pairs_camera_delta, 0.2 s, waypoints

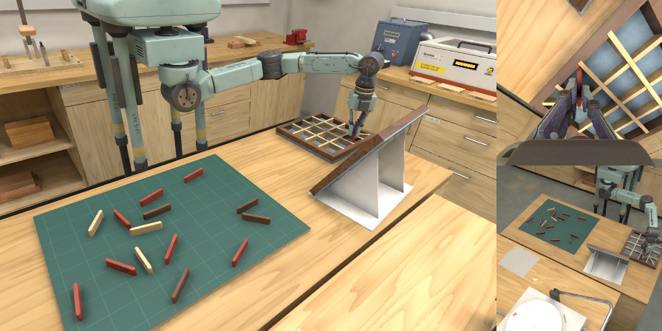R 392 -129 1115, -4 82 57, -99 -8 6, 7. Base. Camera 548, 4 -84 -55

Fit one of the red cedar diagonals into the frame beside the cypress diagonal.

position x=-1 y=+4 z=+3 rotation rx=+0.0 ry=-0.1 rz=-0.2 grip=-7 | base forward=+0 left=+0 turn_left=+0.0
